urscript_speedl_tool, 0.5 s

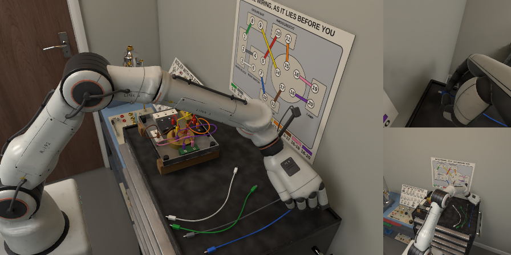R 335 683 572, 40 90 14, 39 -3 -92, 0, tips 25 53 155, 26 80 156, 9 62 94, -14 59 84, -31 57 76. Base. Camera 740, 0 60 80, 100 0 0

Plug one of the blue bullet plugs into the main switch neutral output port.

speedl(in_tool([-0.008, 0.011, -0.247, 0.00, 0.00, 0.00]), a=5)
rq_move(255)
set_thumb([0.001, 0.006, -0.002])
set_index([0.001, -0.005, -0.003])
set_middle([0.000, 0.002, -0.005])
set_ring([0.000, 0.002, -0.004])
set_little([-0.001, 0.002, -0.001])
set_base([0.000, 0.000, 0.000])
